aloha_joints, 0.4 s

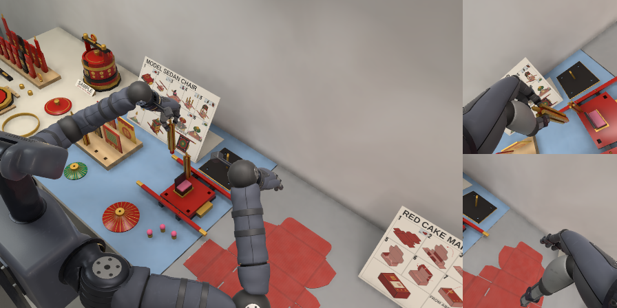R joints 74 59 -45 111 66 -95 40, 540 -300 372, 0 0 -100, 100 0 0, 96, tips 15 -12 123, 21 106 124, 4 106 125, -13 107 122, -28 104 102. L joints 68 23 -43 97 38 -104 44, 612 124 325, 0 0 -100, -100 0 0, 6, tips 15 -31 124, 16 -59 125, 7 -45 63, -11 -42 56, -22 -41 51. Torso joints 740. Camera -124 -688 1353, 55 41 -73, 64 -77 6
[1.185, 0.405, -0.759, 1.694, 0.667, -1.812, 0.766, 0.07, 0.015, -0.031, 0.124, 0.016, -0.059, 0.125, 0.007, -0.045, 0.063, -0.011, -0.042, 0.056, -0.022, -0.041, 0.051, 1.290, 1.029, -0.789, 1.930, 1.148, -1.658, 0.702, 1.00, 0.015, -0.012, 0.123, 0.021, 0.106, 0.124, 0.004, 0.106, 0.125, -0.013, 0.107, 0.122, -0.028, 0.104, 0.102, 0.740]

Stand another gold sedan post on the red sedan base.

[1.227, 0.209, -0.905, 1.490, 0.576, -1.706, 0.856, 0.00, 0.017, -0.050, 0.118, 0.019, -0.039, 0.118, 0.007, -0.045, 0.063, -0.011, -0.043, 0.056, -0.021, -0.041, 0.051, 1.288, 1.030, -0.789, 1.932, 1.148, -1.657, 0.704, 1.00, 0.015, -0.012, 0.123, 0.021, 0.106, 0.124, 0.004, 0.106, 0.125, -0.013, 0.107, 0.122, -0.028, 0.104, 0.102, 0.741]
